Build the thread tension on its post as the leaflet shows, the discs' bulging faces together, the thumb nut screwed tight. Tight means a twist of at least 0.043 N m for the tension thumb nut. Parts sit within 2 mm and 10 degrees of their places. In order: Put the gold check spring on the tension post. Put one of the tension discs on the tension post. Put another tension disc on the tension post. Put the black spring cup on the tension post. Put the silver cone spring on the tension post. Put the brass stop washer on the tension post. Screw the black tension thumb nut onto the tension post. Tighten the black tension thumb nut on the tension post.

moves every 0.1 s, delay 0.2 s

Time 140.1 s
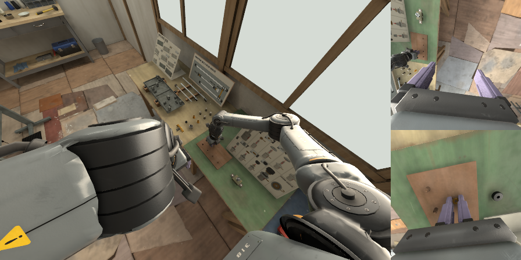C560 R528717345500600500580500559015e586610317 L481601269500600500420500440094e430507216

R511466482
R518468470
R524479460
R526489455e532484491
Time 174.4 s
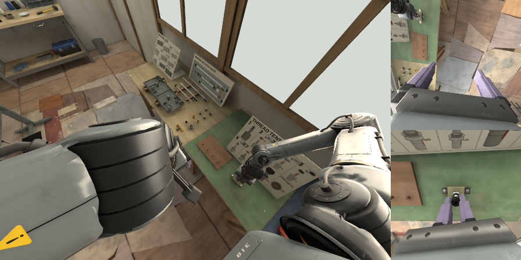C560 R564704284500600501558501418021e625591301 L481601269500600500420500440094e430507216

R500500500500555500500
R500500500500555500500
R500500500500555500500
R500500500500555500500
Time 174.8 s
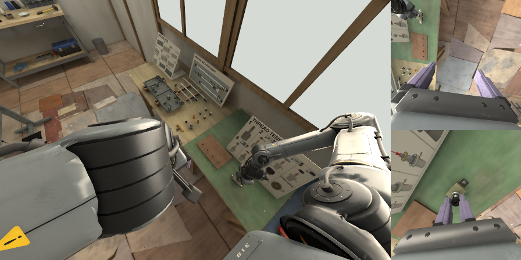C560 R564703284500600501478501402021e625591301 L481601269500600500420500440094e430507216

R500500500500553501500
R500500500500543501500
R500500500500531500500
R500500500500517500500
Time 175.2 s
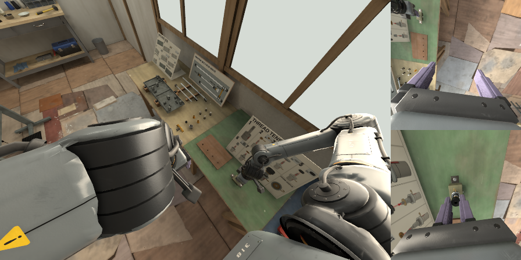C560 R564703284500600500420500439021e626592301 L481601269500600500420500440094e430507216

hold
hold
R500500500499500500510
R500500500499500500507
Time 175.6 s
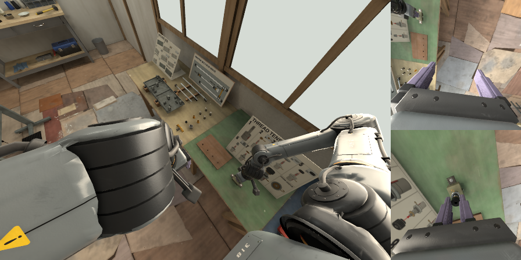C560 R564703284500600500409500458021e626592301 L481601269500600500420500440094e430507216

R500500500500500500500
hold
R500500500500498500500
R500500500500488500500
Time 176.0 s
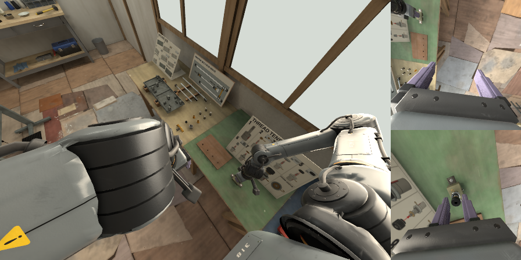C560 R564704284500600500409500458030e626592301 L481601269500600500420500440094e430507216

R500500500500476500500
R500500500500462500500
R500500500500451500500
R500500500500446500500
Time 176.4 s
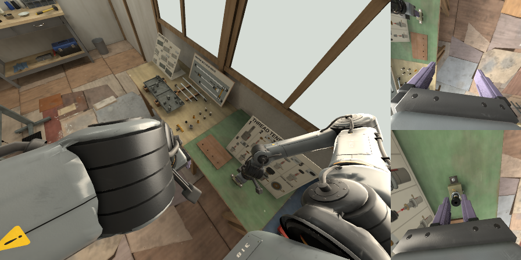C560 R564704284500600500423500436028e626592301 L481601269500600500420500440094e430507216

R500500500500445500500
R500500500500445500500e498497503
R500500500500445500500
R500500501500445500500
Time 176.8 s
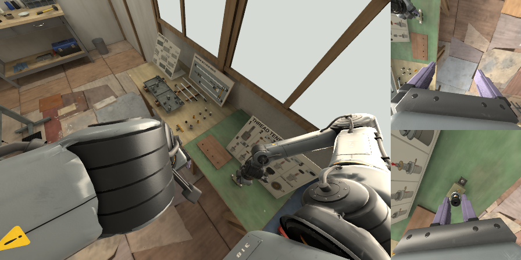C560 R564704284500600500494500400028e626592301 L481601269500600500420500440094e430507216

R500500500500445500500
R500500500500445500500
R500500500500445500500
R500500500500445500500
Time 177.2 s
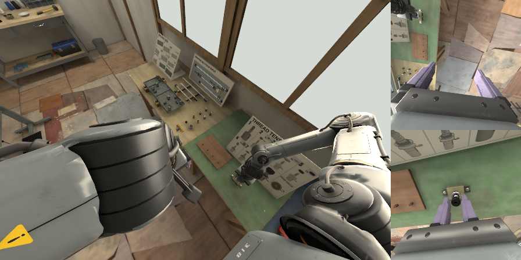C560 R564704284500600500577500436028e625591302 L481601269500600500420500440094e430507216

R500500500500445500500
R500500500500445500500
R499500500500445500500
R499500500500445500500
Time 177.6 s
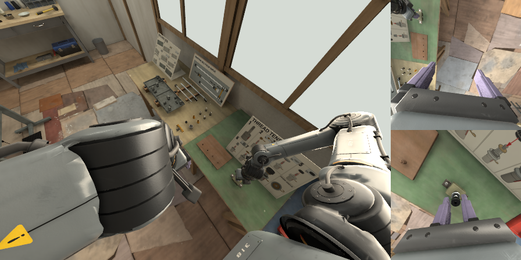C560 R564704284500600500599500515028e625591302 L481601269500600500420500440094e430507216

R500500500500445500500
R501500500500445500500
R501500500499445500500
R500500500499445500500
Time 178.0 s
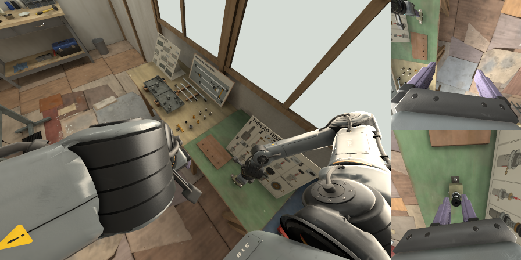C560 R564704284500600500555500583028e625591302 L481601269500600500420500440094e430507216

R499500500500445501500
R500500500500445501500
R500499500500447500500e498498503
R500499500500456500500
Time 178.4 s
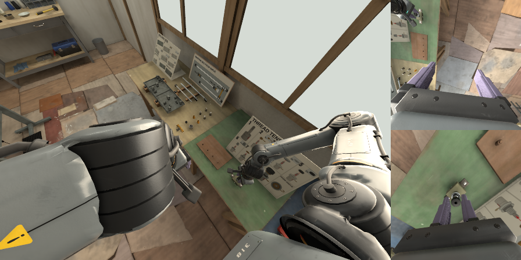C560 R564704284500600500475500597028e625591302 L481601269500600500420500440094e430507216

R500500500500469500500
R501501499500484500500
R500500500500495500500
R500500500
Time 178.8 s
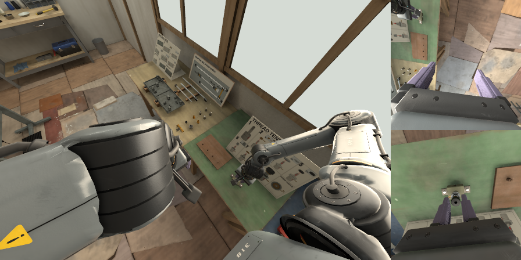C560 R564704284500600500433500574028e624590303 L481601269500600500420500440094e430507216

R500500500500500500489
hold
hold
hold
hold
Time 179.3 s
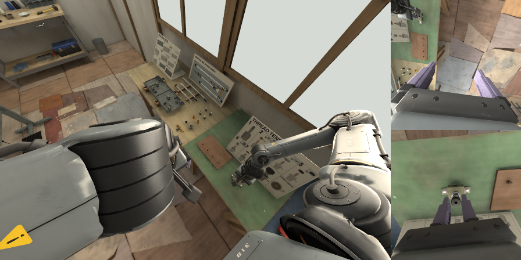C560 R564704284500600500432500573028e624590303 L481601269500600500420500440094e430507216

hold
R500500500500502500500
R500500500500512500494
R500500500500524500500
